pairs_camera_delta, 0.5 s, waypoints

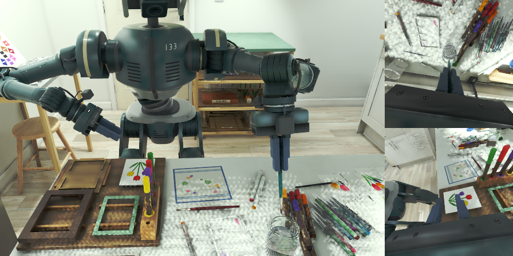R -239 18 919, 82 49 30, 4 48 -88, 30. L 193 81 639, 8 98 18, 100 -8 2, 7. Base. Camera 601, 0 -88 -48

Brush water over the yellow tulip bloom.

R: position x=+0 y=+0 z=+0 | L: position x=+8 y=+69 z=+13 rotation rx=-0.1 ry=+0.0 rz=+0.0 grip=-6 | base forward=+0 left=+0 turn_left=+0.0
